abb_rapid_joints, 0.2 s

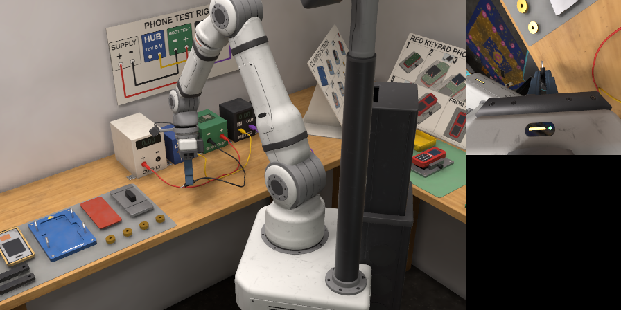R joints 35 22 126 17 49 -70, 382 -163 94, -9 32 -94, 38 -86 -33, 10. Torso joints 450. Base. Camera -111 1157 976, 23 -84 -50, -97 -24 -4
MoveAbsJ [34.5,21.7,125.6,16.6,49.1,-70.3], vmax, fine, tool0;
g_MoveTo 9.7;
Set_torso [449.9];
Set_base [0.0,0.0,0.0];

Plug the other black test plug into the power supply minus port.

MoveAbsJ [34.2,25.1,119.2,12.1,52.1,-51.6], vmax, fine, tool0;
g_MoveTo 0.3;
Set_base [-0.2,0.0,0.0];
